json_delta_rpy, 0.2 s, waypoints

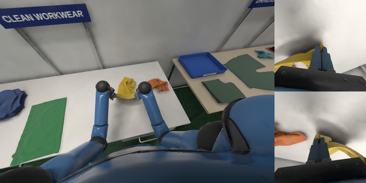R 487 -122 979, 34 1 -94, -43 89 -15, 4. L 539 97 962, 27 -5 -96, 70 70 16, 6. Base. Head -12 55. Camera 101 -15 1622, 56 -12 -82, -21 -98 0

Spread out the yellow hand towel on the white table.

{"right": {"position": {"x": 18.3, "y": 2.8, "z": 35.3}, "rotation": {"roll": 0.3, "pitch": -5.2, "yaw": 2.0}, "grip": 0.00}, "left": {"position": {"x": 8.0, "y": 7.5, "z": 40.3}, "rotation": {"roll": -1.1, "pitch": -4.9, "yaw": 1.0}, "grip": 0.07}, "base": {"forward": 0.0, "left": 0.1, "turn_left": 0.0}}
